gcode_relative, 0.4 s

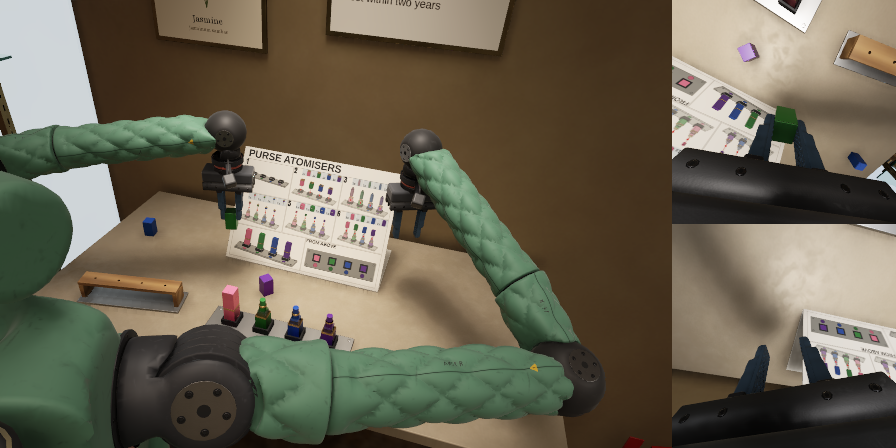R 529 -665 1032, 0 0 -100, 0 100 0, 40. L 635 -261 1031, 0 0 -100, 16 99 0, 25. Base. Camera -342 -317 1638, 82 -17 -54, -16 -99 6

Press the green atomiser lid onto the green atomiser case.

T2 G91 G1 X-92.2 Y-28.6 Z-0.3 A0.0 B-0.1 C-6.6 S14.2
